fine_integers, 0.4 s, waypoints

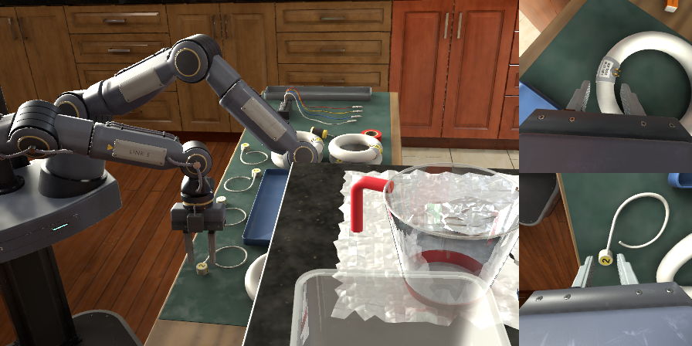R 449 281 33, 17 -15 -97, 64 77 0, 37. L 621 493 31, 56 -13 -82, -24 -97 -1, 50. Camera 1408 -173 824, -73 47 -49, 57 82 -6
44876,28060,3305,9990,27547,-1188,3719,62138,49336,3112,29168,-3537,9142,4971

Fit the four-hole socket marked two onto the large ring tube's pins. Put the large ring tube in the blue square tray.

45156,27807,1857,9993,27546,-1170,3719,62943,49208,1978,29177,-3525,9176,4971
